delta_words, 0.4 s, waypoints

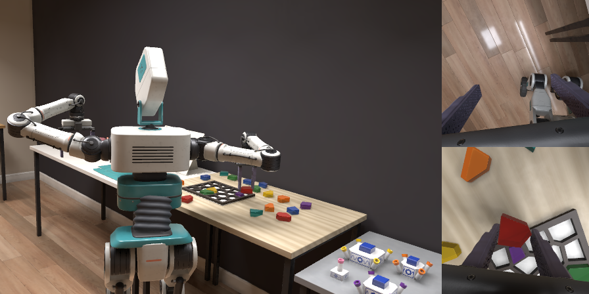R 160 573 1925, 0 100 0, -98 0 -18, 57. L -672 428 1852, 0 100 0, 87 0 50, 128. Base. Camera 656, 1 19 98, 100 -5 0

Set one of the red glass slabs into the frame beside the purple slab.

R left 51 away 70 ccw 44 close 7 L right 0 tipaway 0 B500500500
